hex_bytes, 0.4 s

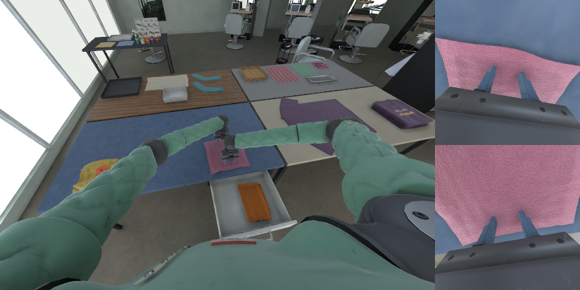R 78 848 543, 0 100 0, 98 0 21, 48. L 30 849 725, 0 100 0, 98 1 21, 47. Base. Head -12 50. Camera 1671, 0 77 63, 100 0 0

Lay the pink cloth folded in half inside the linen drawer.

7F97FC82A80080080091280380582A800800800920800800800800800
